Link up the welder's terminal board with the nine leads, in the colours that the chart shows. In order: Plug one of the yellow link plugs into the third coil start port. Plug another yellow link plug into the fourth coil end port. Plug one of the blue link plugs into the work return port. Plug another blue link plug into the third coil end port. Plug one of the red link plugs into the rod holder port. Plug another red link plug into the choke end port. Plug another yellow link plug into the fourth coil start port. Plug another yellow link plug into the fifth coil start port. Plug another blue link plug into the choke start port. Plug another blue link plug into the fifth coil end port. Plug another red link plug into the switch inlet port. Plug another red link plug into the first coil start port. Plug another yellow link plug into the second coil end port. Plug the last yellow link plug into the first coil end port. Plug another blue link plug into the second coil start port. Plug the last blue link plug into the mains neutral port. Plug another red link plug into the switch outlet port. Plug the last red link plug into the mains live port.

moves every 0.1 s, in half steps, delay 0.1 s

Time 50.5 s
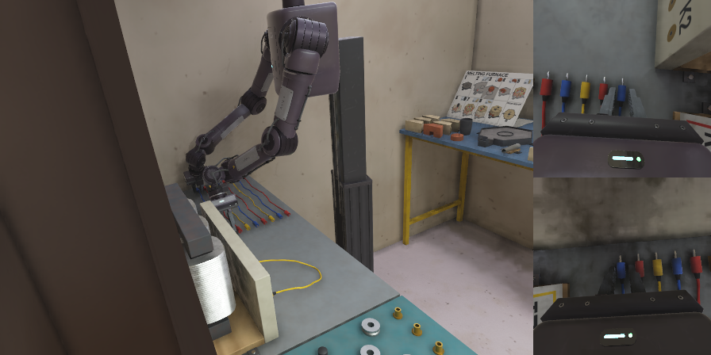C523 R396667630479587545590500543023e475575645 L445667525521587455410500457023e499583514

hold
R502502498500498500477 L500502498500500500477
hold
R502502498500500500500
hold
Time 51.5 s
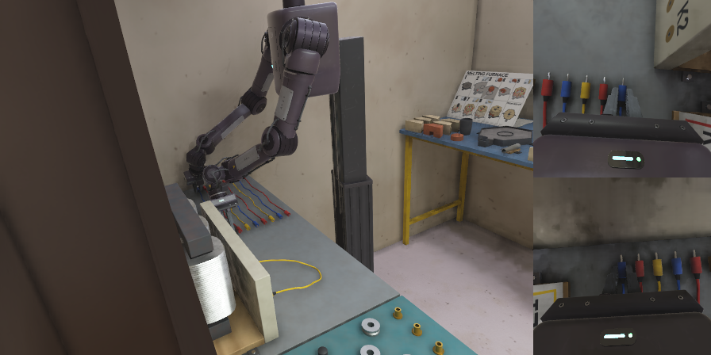C523 R396666629478586545589500545013e476575645 L445665525520587454409499458013e499583514

R504428494500480500500 L498416502500524500500
R510418488500476500500 L502410498500530498500e471476411
R517418481500476500500 L508418492500532498500e487476414
R529428471502478500500 L510434486500534498500e496478428
R543442457502478500500 L511452482500536498500e502482440
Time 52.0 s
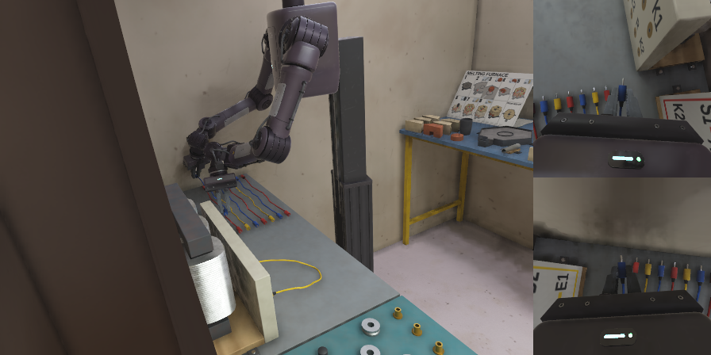C523 R398646626468587539578501562013e483573656 L445644525507587451401499484013e493578491

R554458448500480500500 L515466480500536500500
R562470444500484500500 L517474477498536500500
R564476442500486500500 L517476475498536500500
R564478442500486500500 L517478475500536500500
R564478442502486500500 L517478477500536500500
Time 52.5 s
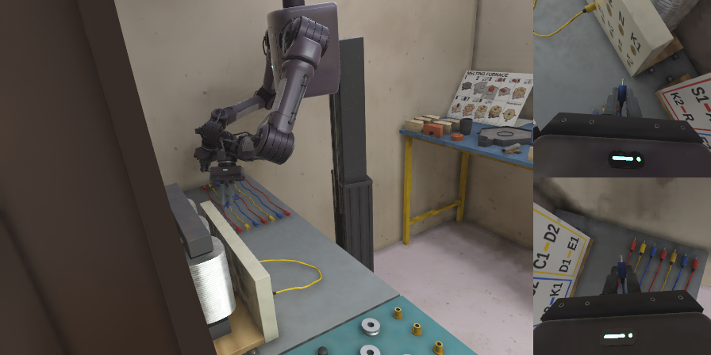C523 R414636611462586533566501575013e492574659 L448635519490586451402499519013e495573475

R564478442502486500500 L517478477500534500500
R564478442500486498500 L517478477500534500500
R564478442500486498500 L517478479500536500500
R564478442500486500500e501508484 L519478479500536500500
R564478442500484500500e499510482 L519478479500534500500
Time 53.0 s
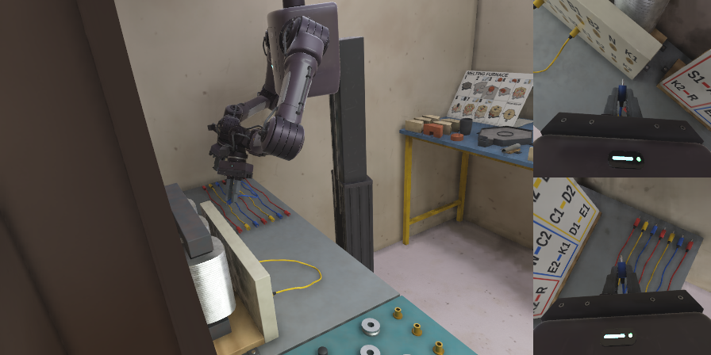C523 R432630595458586528555500583013e494575659 L453629513474587458414499552013e501565461

R560480446500486500500e499510482 L517480483500532500500
R553482454500490500500e499510480 L516482485498528500500
R539486467500492500500e499508484 L512486490498522500500
R525492477500494500500 L508492494500514500500
R514496488500496500500 L506496498500508500500
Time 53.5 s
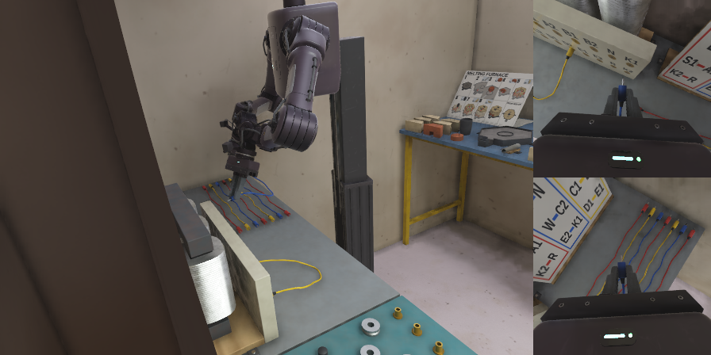C523 R446625583455586523546500589013e494577655 L456625508463586465431500572013e508557451

R506498498
hold
L502498502
hold
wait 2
R502500502 L504500504
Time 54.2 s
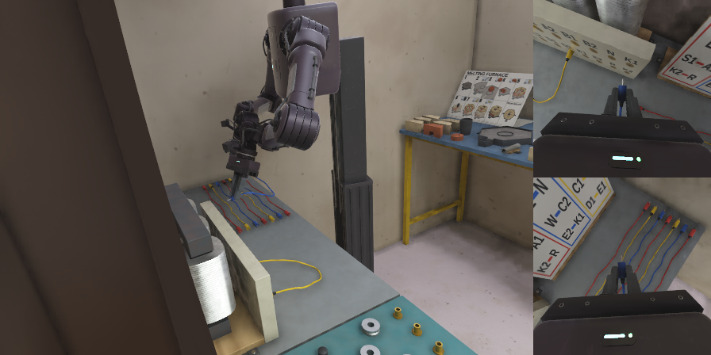C523 R447625582455586523545500589013e493578654 L457625508463586466433500574013e510556450

hold
R502500502
R502500502 L502498502
hold
B500501501
B498506508
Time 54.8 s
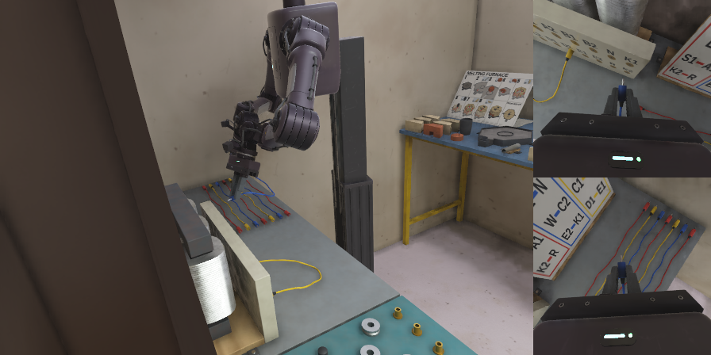C523 R447625582455586523545500590013e493578654 L457625508463586466433500574013e509556450

B495517521
R504498496500500500500 B492529536
B488540549
B485547559
B483552564
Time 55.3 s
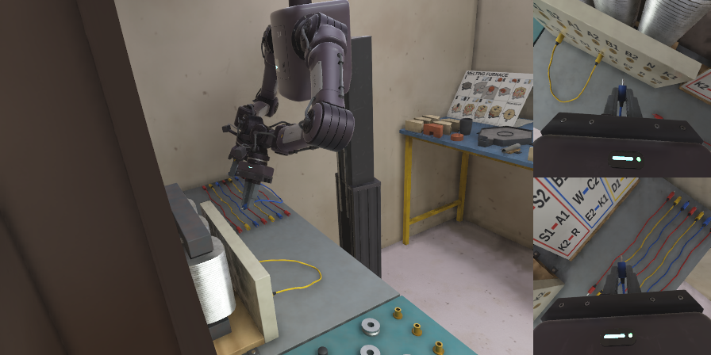C523 R451625557453587516533500594013e490578638 L471625486468586462424500565013e527556437

B483553566
B483552565
B485546559
B487539550
B491530538
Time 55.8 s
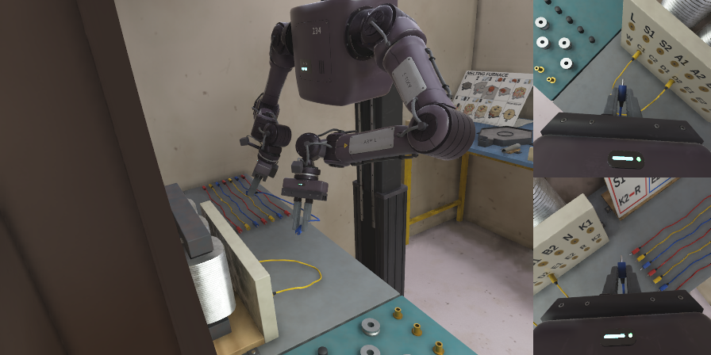C523 R472625511450586505509500600013e488578599 L508625446477587455411500545013e573556413

B495520524
B498508510
hold
hold
hold
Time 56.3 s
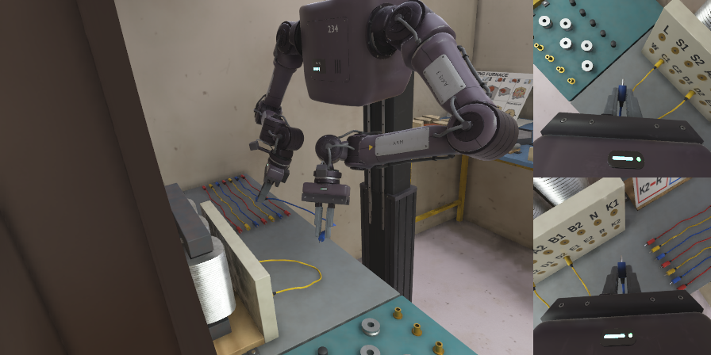C523 R477625501450586502503500600013e490577587 L517625439480586454408500539013e589556408

hold
hold
hold
hold
hold
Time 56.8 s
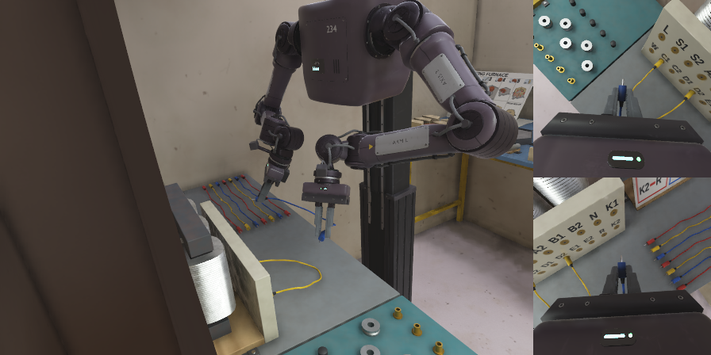C523 R478625501450586502503500600013e490578586 L518625438480586454408500539013e590556408

hold
hold
hold
R505506480500496500500 L500502492500506500500
R505514460500490500500 L497504480500510500500
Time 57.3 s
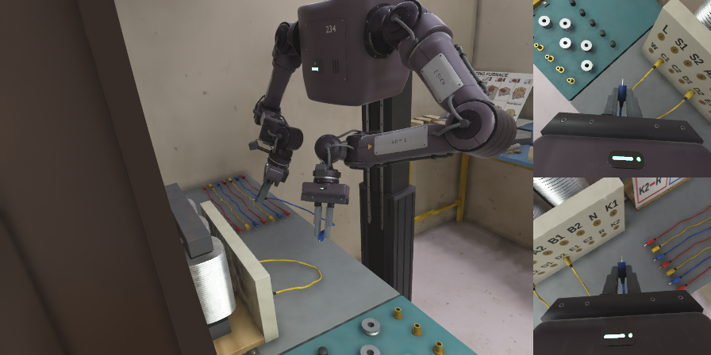C523 R478625501450586501503500600013e490578586 L517625438480586454408500540013e590556408

R506516448500488500500 L497506474500512502500
R506518442500488500500 L493506472500514502500
R506520442498486500500 L493506470500516500500
R506520442498486500500 L493506470498516500500e579550596
R508518442500486498500 L495506468498514502500e569540600
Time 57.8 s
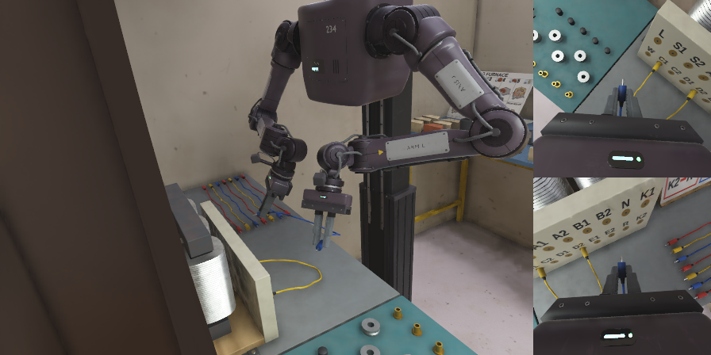C523 R479631485449586495491500600013e486579573 L516627430474587458414500552013e606564420

R508520440500486498500 L495508464498514502500e559528596
R508526426498482500500 L495510456498518500500e547526609
R507530412498480500500 L492510450498522500500e528530621
R507530408500480498500 L494512448500522500500e506530612
R511530406500478498500 L494512448500522500500e483530587
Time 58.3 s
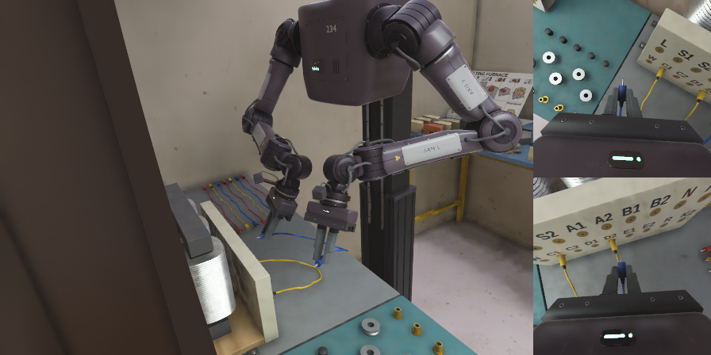C523 R481638464451586488475499597013e481576554 L514630418467587462425500566013e621573450

R511532406498478498500 L494512450500524500500
R507536412498480498500 L492512452500524500500
R500542432498484500500 L493510460500520500500
R493546456498490500500 L495506468500516500500
R491538480 L497504478500512500500
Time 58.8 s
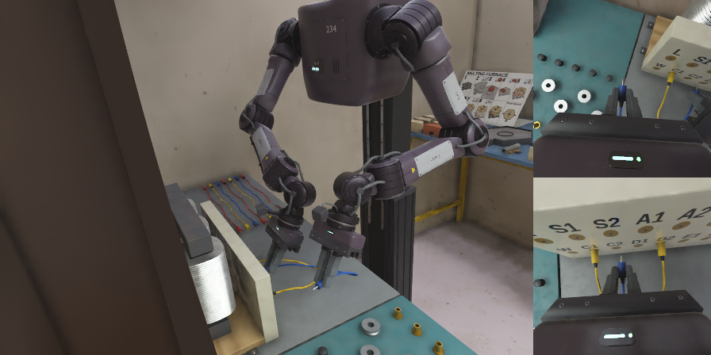C523 R482649440454586480459499591013e482569531 L512634405460587470440500580013e613580465

R494526494498498498500 L498502490500508500500
R496514502 L498498496
R498504504 L500498500
L500498500
hold
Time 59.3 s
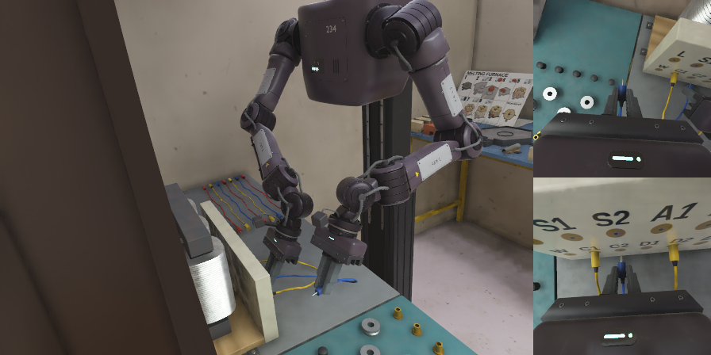C523 R480655438455587478457501590013e484568527 L512634402459587472444500583013e609582464

hold
hold
hold
R496500500
R490502498
R490500496
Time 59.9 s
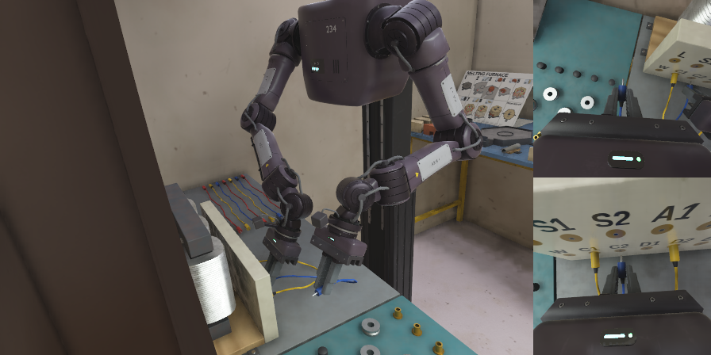C523 R479655438455587479457500590013e484568527 L512634401459587472444500583013e609582464

R490498496500500500500
R486498496
R484496495e499490484
R472496491
R464496487 L498500500500502500500
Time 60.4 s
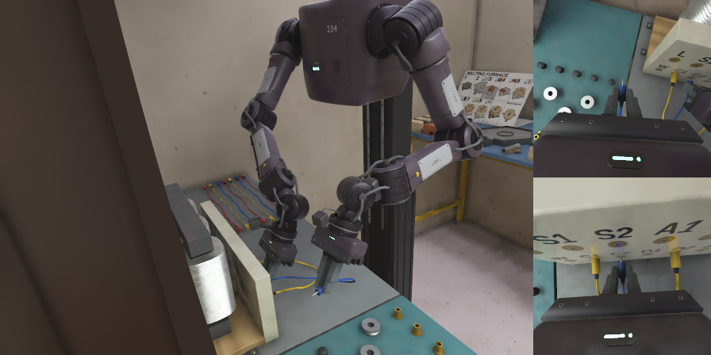C523 R477655436455587479457500590013e484567525 L512634402459587472444500583013e609582464

R470496489
R474496491
R476496493
R478496493
R490498498
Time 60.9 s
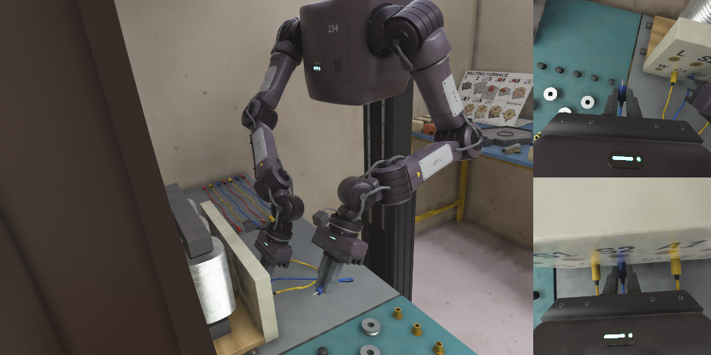C523 R475655435457588479457500590013e484566524 L512634402458587472445500583013e609582464

R502502504
R504502506
hold
hold
hold
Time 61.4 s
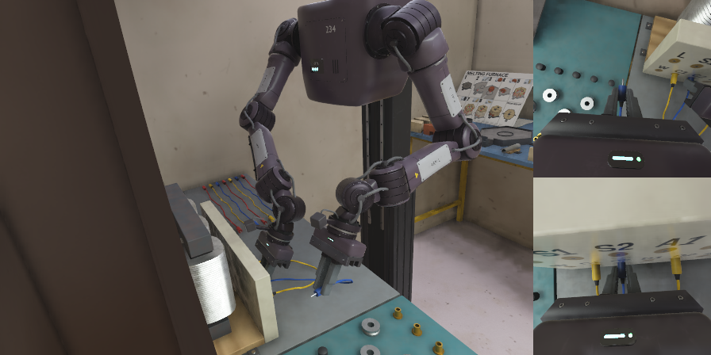C523 R475655435455587478457500590013e483566525 L511635401459587473445500583013e609582464

hold
R502500506502500500510
R502500506502500500509 L500498504
hold
hold
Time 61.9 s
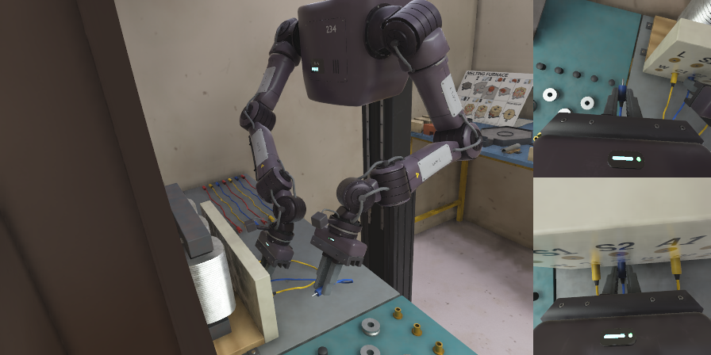C523 R475655436454587479457499590021e484566525 L512635401459587473445500583013e609582464

R504496504 L500498504
R512482508 L490504512500502500500
R520464515 L479512521500504500500
R523448535500502500500 L467520533498508500500
R522442559500506500500 L459526541498510500500
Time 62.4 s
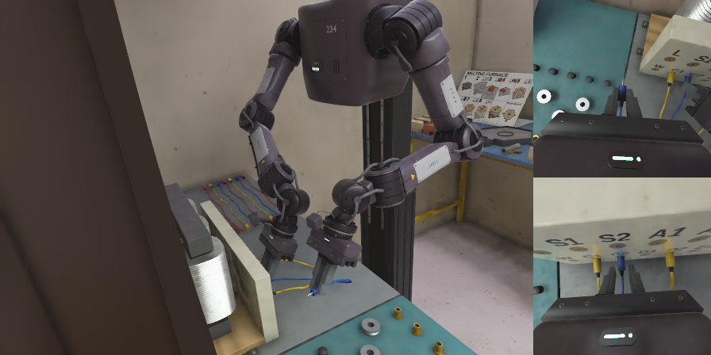C523 R478650438455587479457499590022e482567527 L508637404458587474447500585013e609582463

R509452582500508500500 L455528545500510502500
R493464594500510500500e481520581 L455528547500510502500
R487470600500512500500 L455534541500510500500
R487474598500512502500 L457540533500510500500
R489478586500510502500 L467542519500506500500
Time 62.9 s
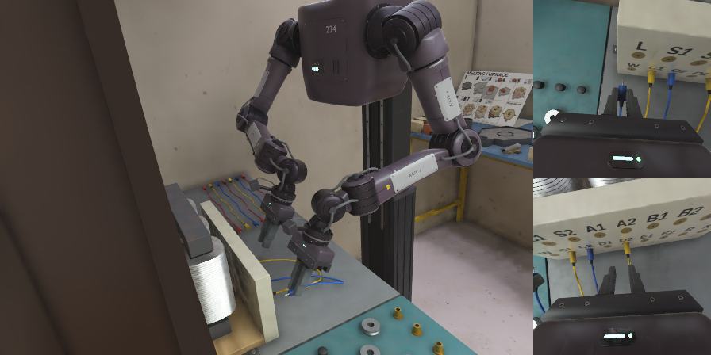C523 R478638462453587482465500594022e477573549 L496646415455587478455500589013e605583459

R492482570500510500500 L478538509
R496488550 L488528502500502500500
R497492532502504502500 L494516498
R499494518 L498508500
R500498510 L500504502
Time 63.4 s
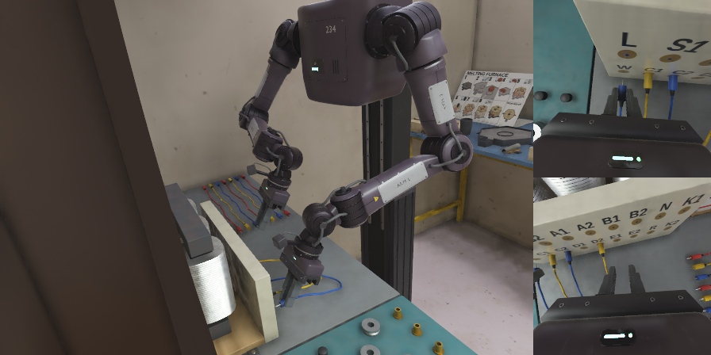C523 R476634476452586486471500596022e478575565 L491654417455587479457500590013e599584456

L500500502
hold
hold
L494500496
L486500492
L486500494
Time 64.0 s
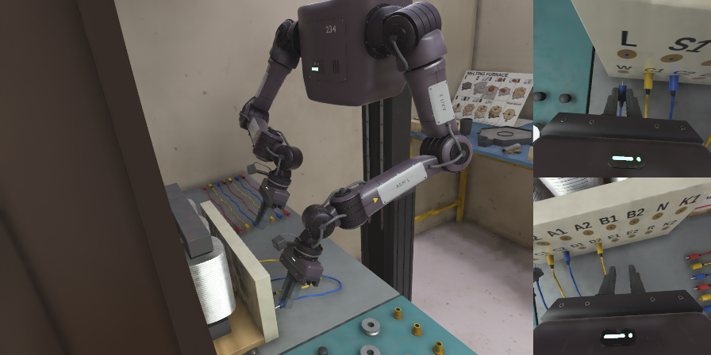C523 R476634477452586486471499596022e478575566 L490655416455587479457500590013e598585456

L488500496
L488498494
L484498493500500502500
L472496487
L461494481
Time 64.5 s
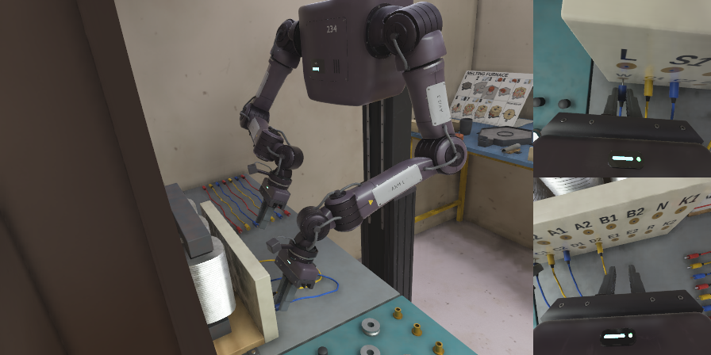C523 R477634477452586486471499596022e478575566 L488655415456587479458500591013e594585455

R494502498500500498500 L457494479
L468496485
hold
L478496489
L490498494
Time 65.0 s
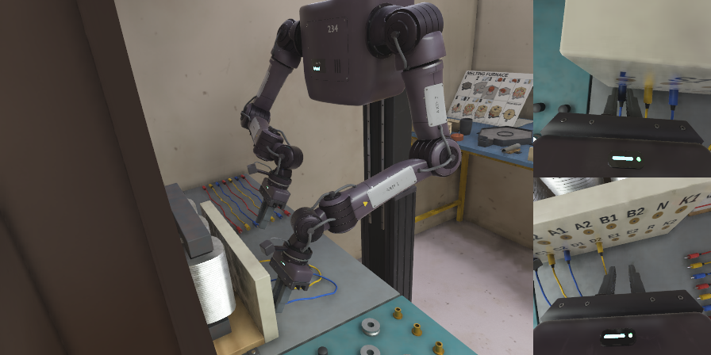C523 R477634477452587486471500596022e478575566 L485655414457588480458500591013e590586454

L500502500
L502502502
hold
hold
L502502502500500500510
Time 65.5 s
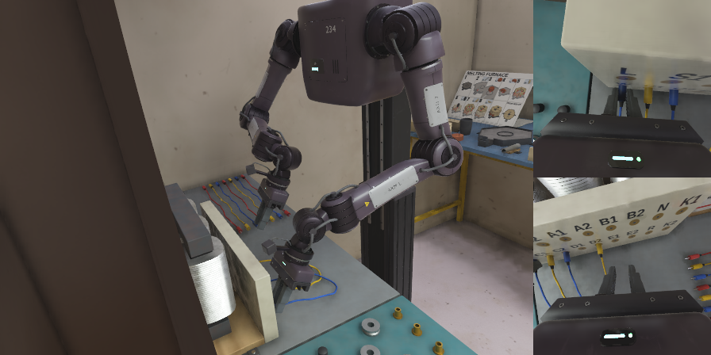C523 R476634477452587486471500596022e478575566 L485655414455587479458500591013e592586454

L502502502500500500509
hold
hold
hold
hold
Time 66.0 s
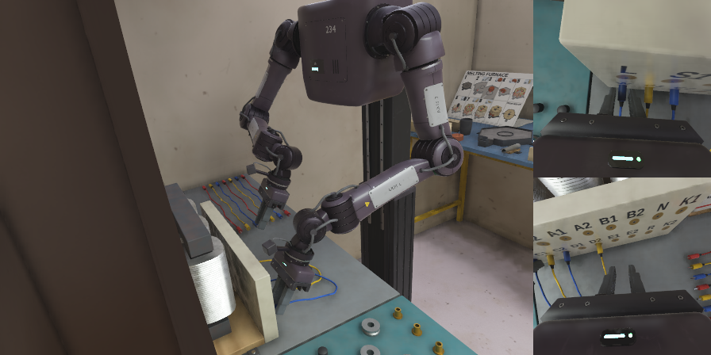C523 R476634477452587486471500596022e478575566 L485655414455587479458500591022e592586454

R500498502 L502494504
R492488508 L512478508
R480476515500502500500 L524460515
R469462521500504500500 L533442531500498500500
R459452527500504500500 L538430549500496500500
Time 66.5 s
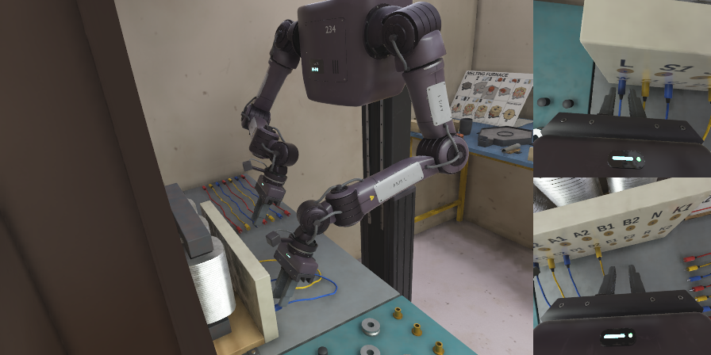C523 R473631478452587486472500596022e480576569 L488649416455587479457500590022e596585456

R455448529500504500500 L534428565498492500500
R453448530500506502500 L526434575498490500500
R451446530 L523436581500492500500
R451448528500504502500e550520498 L521438581500492500500
R459454523500506500500e548518488 L518446573500492500500
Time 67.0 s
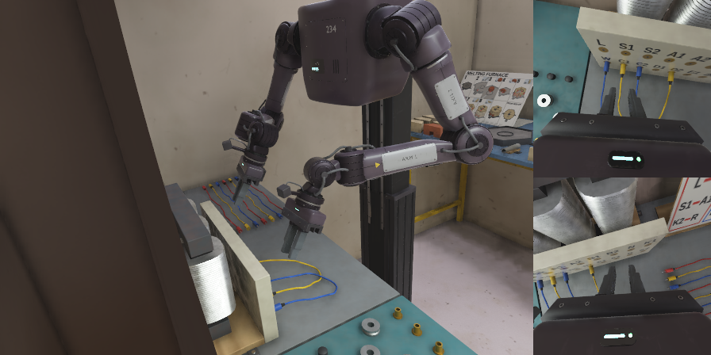C523 R460616486452587488476500597022e491581576 L496630435456586475451500587022e610581456

R467462519e538514489 L518456559500492500500
R476472515500502502500e522508489 L513470542
R486484510500502502500e510504492 L509482526500498500500
R494490506e502500496 L504490514500498500500
hold
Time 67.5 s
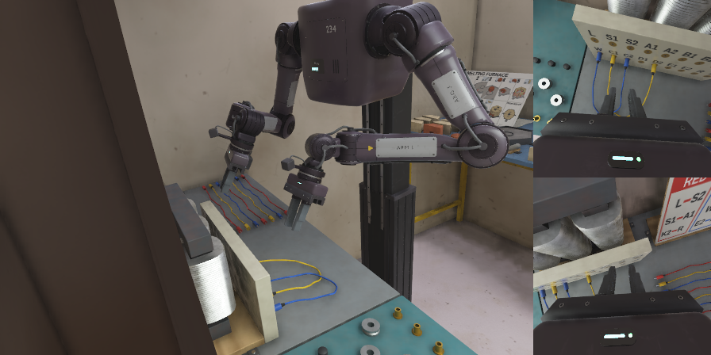C523 R452609490451587489479500598022e501585574 L500621447457586473446500584022e606574434

hold
hold
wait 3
R502498500
hold
hold
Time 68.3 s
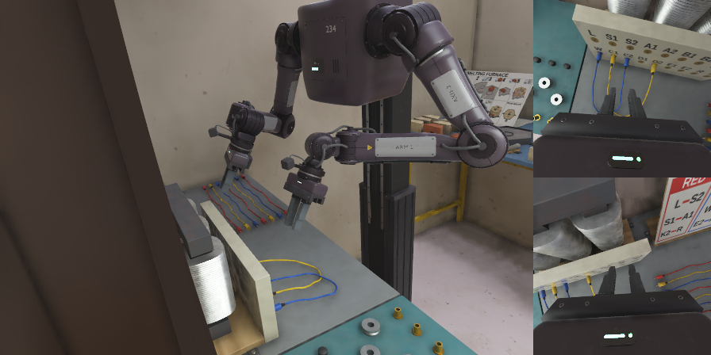C523 R452608490451587490479500598022e501585574 L500621448457586473446500584022e606574433

hold
B500497497
B501488486
B501475471
B501463458
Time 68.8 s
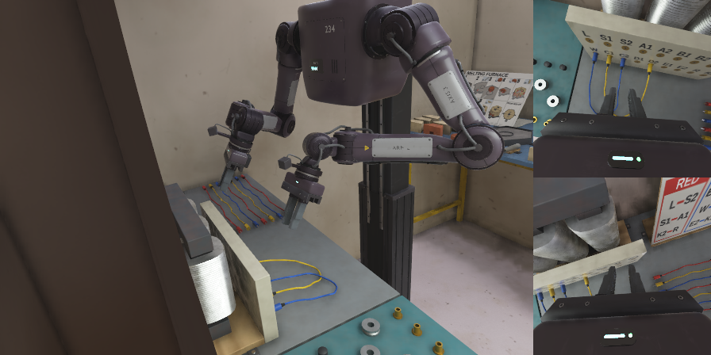C523 R450608495450586491482499598022e501585576 L496621451456586475449499586022e603574434

R493502516 B502454447
B502447440
B501444436
B501444436
B501448440
